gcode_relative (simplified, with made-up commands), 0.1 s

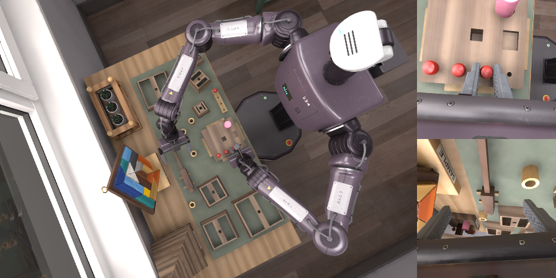R 629 -23 121, 17 57 -80, -98 0 -20, 110. L 375 59 68, 0 -53 -85, -100 0 1, 20. Base. Camera 520 84 1191, -5 -11 -99, -90 44 0

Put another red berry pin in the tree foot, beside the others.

T1 G91 G1 X2.9 Y9.4 Z-5.6 A0.0 B0.0 C0.0 S70.0
T2 G91 G1 X0.0 Y0.0 Z0.0 A0.0 B0.0 C0.0 S30.6
